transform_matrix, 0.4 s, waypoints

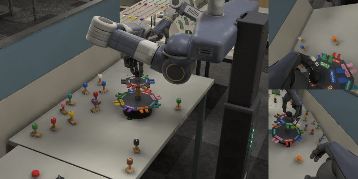R 405 -369 226, -20 17 -97, 65 76 0, 42, tips 15 18 124, 23 76 126, 6 75 126, -10 40 66, -21 39 60. L 384 -68 207, -19 13 -97, -79 56 23, 38, tips 15 -20 125, 24 -73 125, 6 -73 125, -10 -40 66, -21 -39 60. Base. Camera -366 1414 1005, 41 -78 -47, -89 -46 1
right matrix: -0.736 0.648 -0.196 0.405 0.625 0.762 0.172 -0.369 0.261 0.004 -0.965 0.226; gripper: 0.042; thumb: 0.015 0.018 0.124; index: 0.023 0.076 0.126; middle: 0.006 0.075 0.126; ring: -0.010 0.040 0.066; little: -0.021 0.039 0.060
left matrix: -0.579 -0.792 -0.193 0.384 -0.815 0.564 0.132 -0.068 0.005 0.233 -0.972 0.207; gripper: 0.038; thumb: 0.015 -0.020 0.125; index: 0.024 -0.073 0.125; middle: 0.006 -0.073 0.125; ring: -0.010 -0.040 0.066; little: -0.021 -0.039 0.060
base: 0.000 0.000 0.000

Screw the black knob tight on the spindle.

right matrix: -0.736 0.648 -0.196 0.405 0.624 0.762 0.172 -0.370 0.261 0.004 -0.965 0.225; gripper: 0.043; thumb: 0.015 0.017 0.124; middle: 0.006 0.076 0.126
left matrix: 0.278 -0.935 -0.220 0.385 -0.960 -0.271 -0.062 -0.069 -0.002 0.229 -0.973 0.207; thumb: 0.015 -0.020 0.124; index: 0.024 -0.072 0.125; ring: -0.010 -0.041 0.066; little: -0.021 -0.039 0.059
